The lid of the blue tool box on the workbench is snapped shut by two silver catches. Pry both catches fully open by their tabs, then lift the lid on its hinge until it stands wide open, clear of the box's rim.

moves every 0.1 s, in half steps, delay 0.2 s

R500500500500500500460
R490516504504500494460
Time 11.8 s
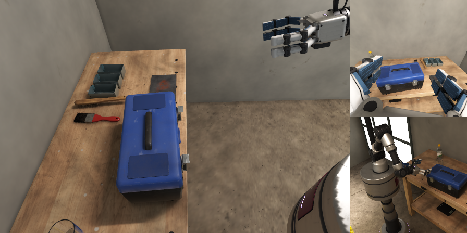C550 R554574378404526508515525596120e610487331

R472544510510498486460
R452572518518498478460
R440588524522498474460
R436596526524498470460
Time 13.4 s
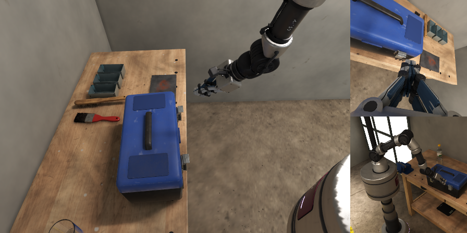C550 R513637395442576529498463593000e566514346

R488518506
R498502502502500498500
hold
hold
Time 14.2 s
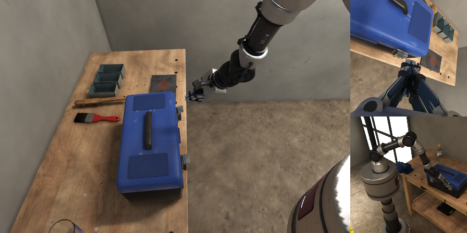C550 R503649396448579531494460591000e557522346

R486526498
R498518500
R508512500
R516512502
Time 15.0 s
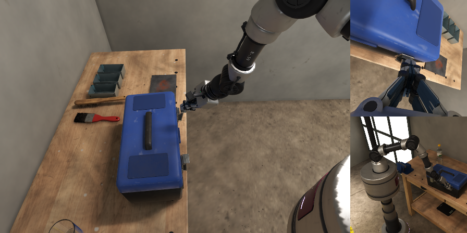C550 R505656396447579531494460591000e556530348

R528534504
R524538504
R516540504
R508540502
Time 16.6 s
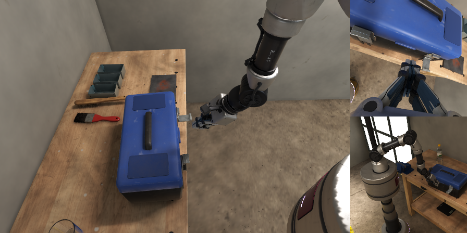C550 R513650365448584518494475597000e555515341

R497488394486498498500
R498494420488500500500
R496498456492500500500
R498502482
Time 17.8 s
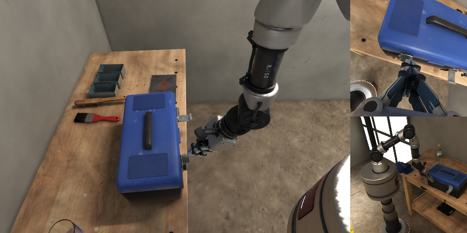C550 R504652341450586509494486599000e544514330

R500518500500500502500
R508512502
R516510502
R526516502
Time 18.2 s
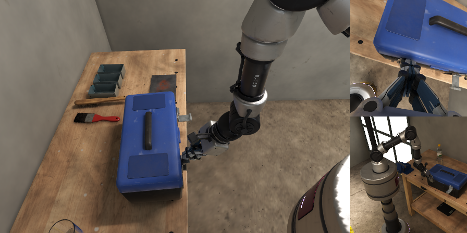C550 R504654341449585509494486599000e542517331

R532524504
R534528504
R532532504
R528534504
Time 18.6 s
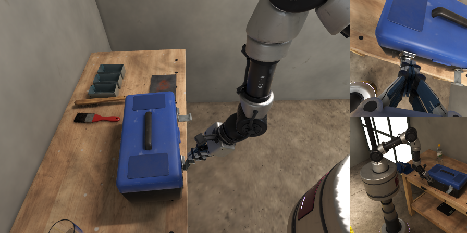C550 R511658342449585509494486599000e544520335

R524538504
R516540504
R508540502
R504534502
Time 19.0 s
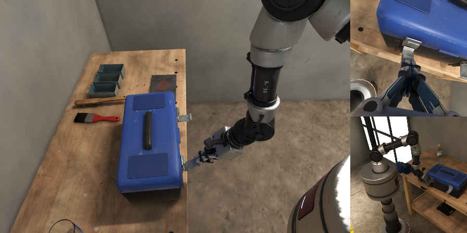C550 R515664342449585509494486599000e545527340

R504518502500500500540
R504480508496500502540
R504446516492500502540
R494428544490500506540
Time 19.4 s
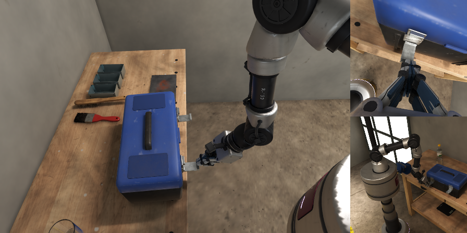C550 R516667343448585508494487599003e546530342

R484436572488498506540
R469462594488498506540
R457486598488500506540
R452506584490500506540
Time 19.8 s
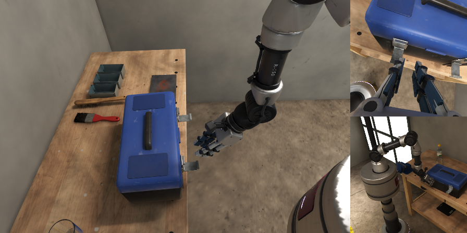C550 R513655355445584501493494600037e555521344

R456512566492500504537
R472510538494500502500
hold
hold
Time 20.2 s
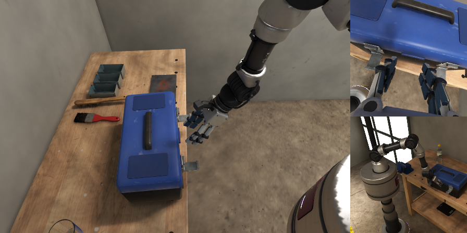C550 R505657368443582496493500600072e556527348

hold
hold
R488516500
R476528498
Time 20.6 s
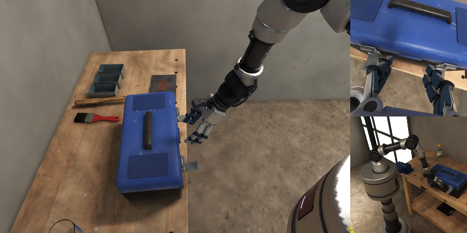C550 R505657369443582496493500600083e556527348

R474532496
R480524498
R490514498
R496506500
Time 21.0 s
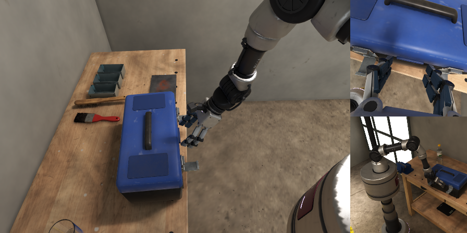C550 R501662368443582496493500600083e553532348

hold
hold
R500500500500500502479
hold
hold
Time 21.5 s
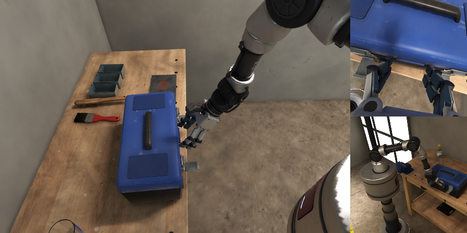C550 R500663368443582496493500600083e553533348

hold
hold
hold
hold
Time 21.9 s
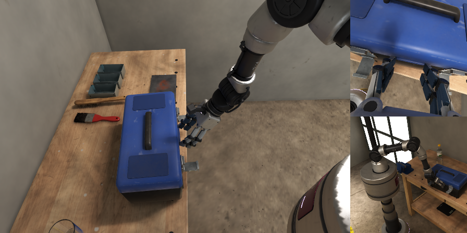C550 R500663368442581496493500600070e553533348

hold
hold
R496492500
R496478500
R492452500
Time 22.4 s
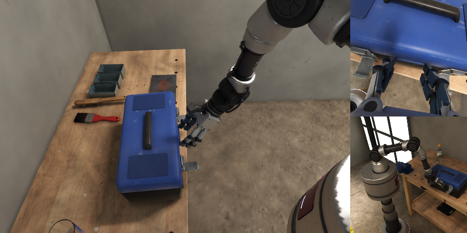C550 R500663368442582496493500600070e553533348

R488430500
R476408500500500502500
R466398498
R452392498
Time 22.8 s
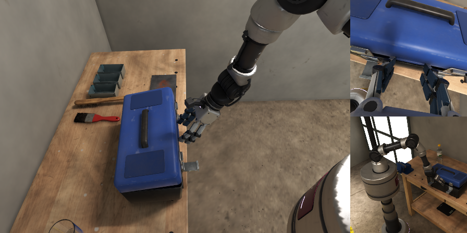C550 R498649368443582496493500600070e554523344

R442398496
R430404496
R422412494
R410420495
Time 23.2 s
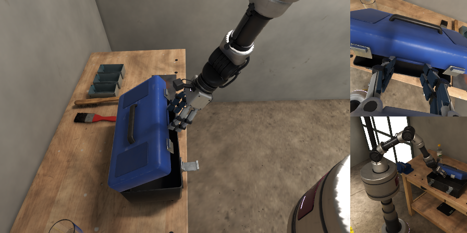C550 R489631367443582497494499600070e553509335

R404430495
R396442495
R392452493
R390464493
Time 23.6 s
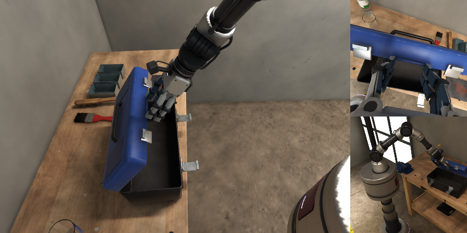C550 R471617366443582497493499600070e549506328

R386474493
R384486493
R386496493
R406506495
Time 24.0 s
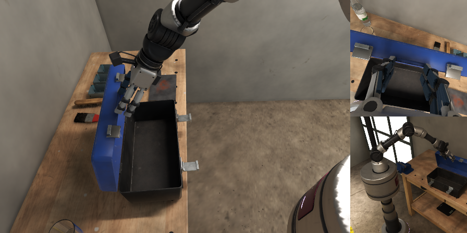C550 R447610365443582496493500600070e540513325

R430510496
R458510498
R476508500
hold
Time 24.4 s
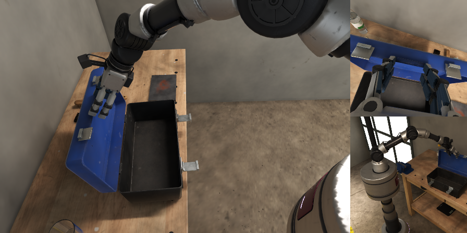C550 R435611364443582496493500600070e533524324

hold
R500502502
hold
hold
R500502502500500500510
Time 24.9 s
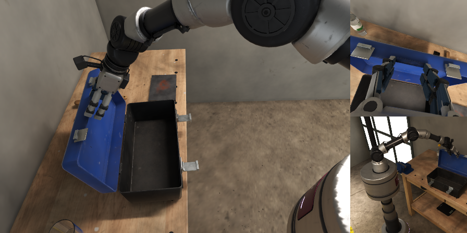C550 R434612364442582496493500600070e532525324

R502500502500500500540
R508486502500502500540
R516468502500502500540
R532442502500500500535
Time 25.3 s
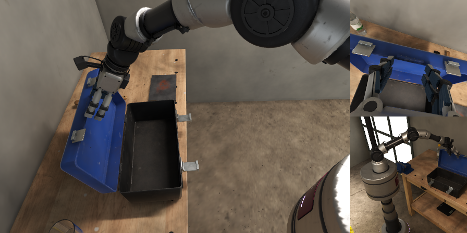C550 R434611364443582496493500600085e532524324

R546426502
R552420504
R552428502
R542440502
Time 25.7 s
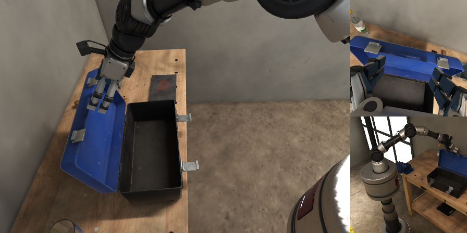C550 R442598364442582496494500600119e539512322

R532454502
R518474500
hold
R500500500
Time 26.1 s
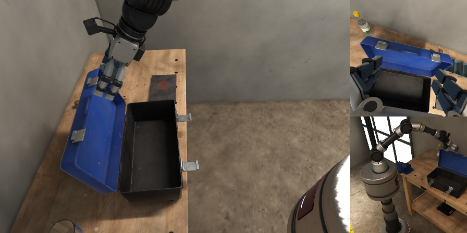C550 R449589365442582496494500600120e545503321

hold
hold
hold
hold
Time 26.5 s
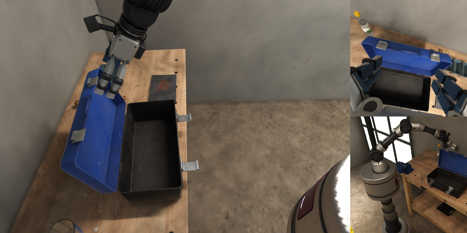C550 R449589365443582496493500600120e545503321

R500500500
hold
hold
hold
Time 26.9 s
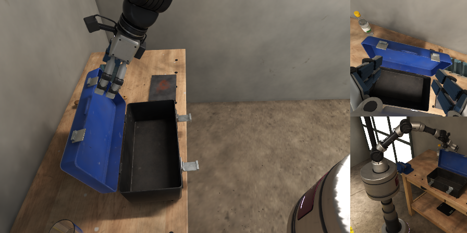C550 R449589365443582496493500600120e545503321

hold
hold
hold
hold
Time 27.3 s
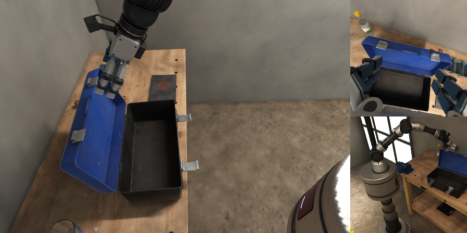C550 R449589365443582496493500600120e545503321

done
